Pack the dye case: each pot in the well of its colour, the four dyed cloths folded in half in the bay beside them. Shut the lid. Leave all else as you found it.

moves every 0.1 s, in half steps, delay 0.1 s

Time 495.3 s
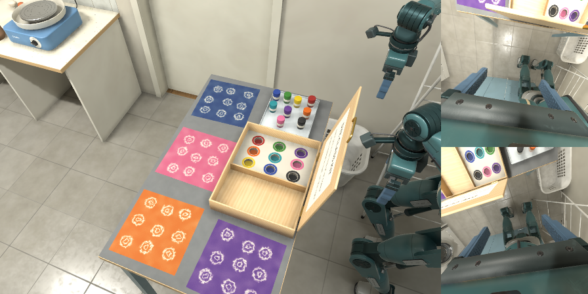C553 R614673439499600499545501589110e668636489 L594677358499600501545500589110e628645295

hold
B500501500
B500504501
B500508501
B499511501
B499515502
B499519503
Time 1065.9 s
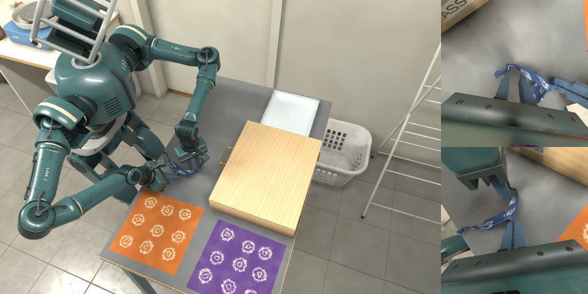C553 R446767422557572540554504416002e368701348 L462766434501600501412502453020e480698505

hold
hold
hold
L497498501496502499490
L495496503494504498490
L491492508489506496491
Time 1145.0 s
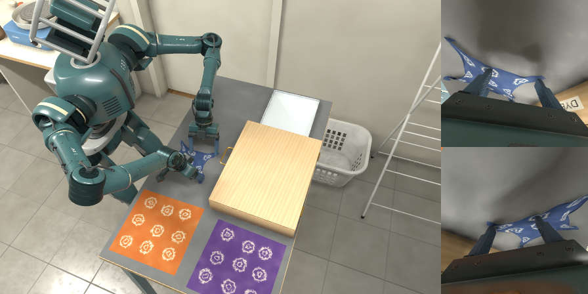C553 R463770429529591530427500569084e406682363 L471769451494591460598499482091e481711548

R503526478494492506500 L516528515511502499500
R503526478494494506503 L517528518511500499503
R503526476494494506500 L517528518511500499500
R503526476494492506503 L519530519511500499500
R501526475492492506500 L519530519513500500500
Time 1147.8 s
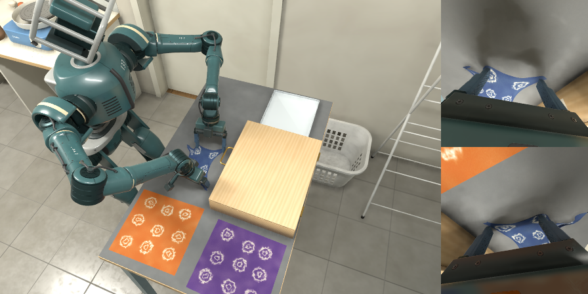C553 R465770421516595525414501551097e407683363 L478769457494596472597499476099e481708547

R496528474 L519530525511496499500
R496528472492500506500 L519530525511496499503
R495528469 L519530525513498500500
R495528469492500506503 L519530527
R495528469492500506500 L519530527511498499500
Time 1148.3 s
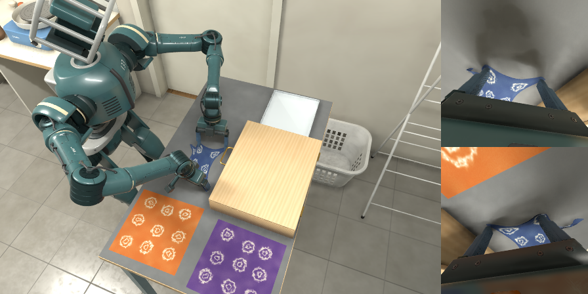C553 R465770418515596524414501550098e407683363 L480769459495597475597499476101e482708548

R494528471492500506500 L519530527511498499500
R494528473492500506500 L518530524
R494528473 L516530524511498499500
R493528475 L516532524
hold
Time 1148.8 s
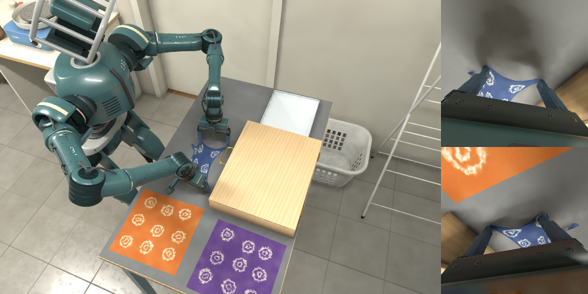C553 R465770416514597522414501550101e406683363 L481769461495597476597499477103e481707549

L509530518509500499500
hold
hold
hold
hold
hold
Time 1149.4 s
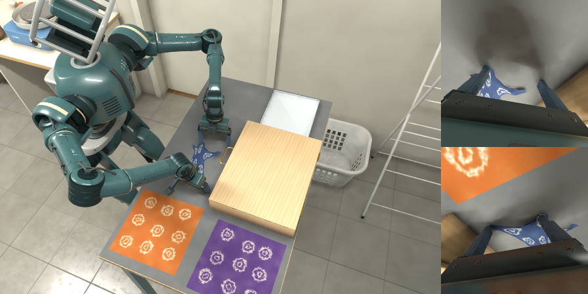C553 R465770415514597522414501550101e406683362 L482769461495597477597500477103e481707549

hold
hold
hold
hold
hold
hold
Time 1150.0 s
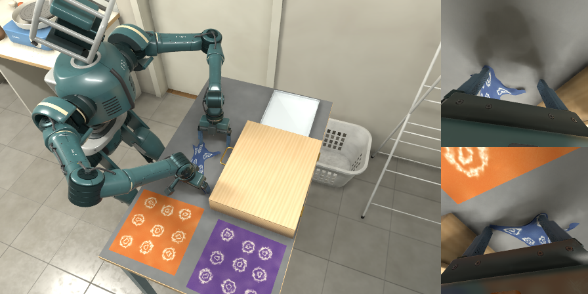C553 R465770415514597522414501550100e406683362 L482769461495597477597500477103e481707549

hold
hold
hold
hold
hold
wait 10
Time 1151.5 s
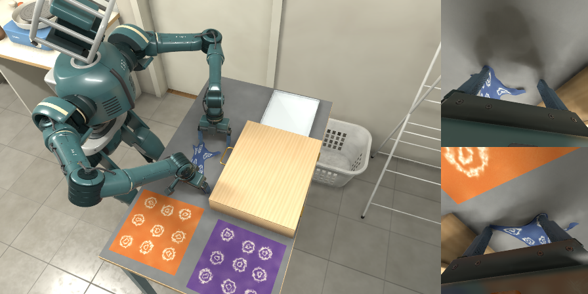C553 R465770415514597522414501550100e406683362 L482769461495597477597500477103e481707549

hold
hold
hold
hold
hold
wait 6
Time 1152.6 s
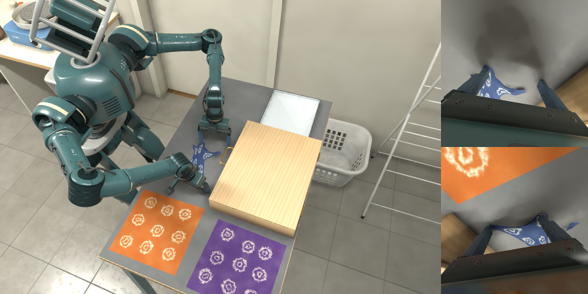C553 R465770415514597522414501550100e406683362 L482769461495597477597500477103e481707549

hold
hold
hold
hold
hold
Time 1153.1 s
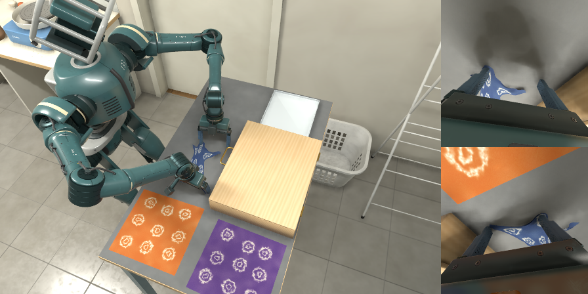C553 R465770415514597522414501550100e406683362 L482769461495597477597500477103e481707549

hold
hold
hold
hold
hold
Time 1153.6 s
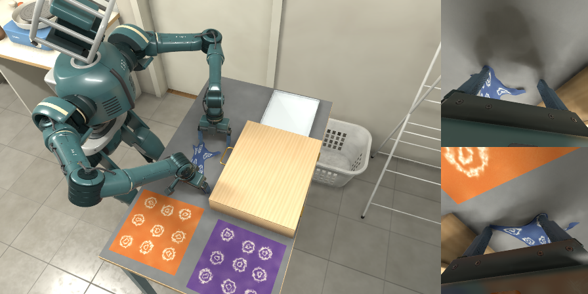C553 R465770415514597522414501550100e406683362 L482769461495597477597500477103e481707549

hold
hold
hold
hold
hold
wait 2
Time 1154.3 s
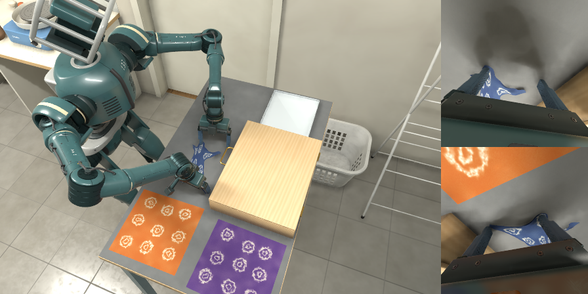C553 R465770415514597522414501550100e406683362 L482769461495597477597500477103e481707549

hold
hold
R494530486 L508530515
R495530488 L508530513
R496530492 L506530508
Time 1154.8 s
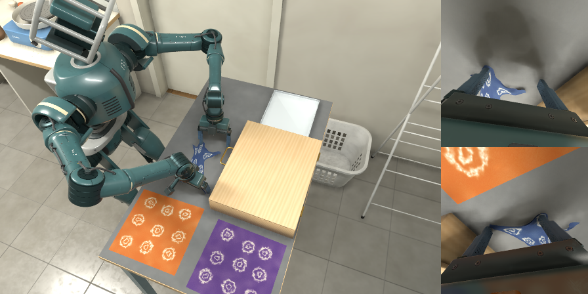C553 R465770415514597522414501550100e406683362 L482769461495597477597500477103e481707549

R499530496494500505500 L505530506
R499528497 L503530503
R500528500 L504528501
R500526500 L504526501
R500522500 L504522501
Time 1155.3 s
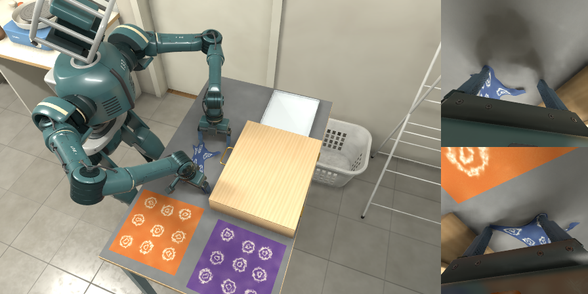C553 R465770415512597519414501550100e407682363 L482769461496598479597500477103e482707547

R500512500 L504514501
R500502500 L504504501
R501490498 L504492501
R500480500 L504480501
R499474502 L500472500
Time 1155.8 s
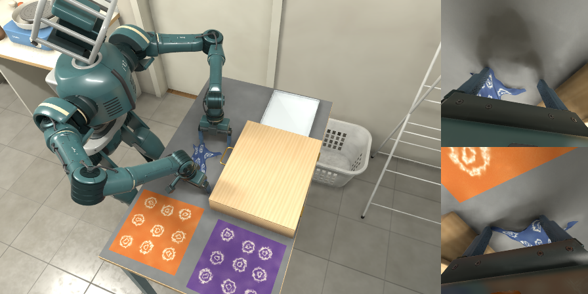C553 R466769415512597519414500550101e407682363 L482768461495598480597500478103e482707547

R500476500500500500475 L498476499500500500460
R497486503500504500500 L496488499500496500460
R489498507499508502500 L491496501502490501460
R483502514497514501500 L484500503502484501460
R481502519497518501500 L480502504503478499460
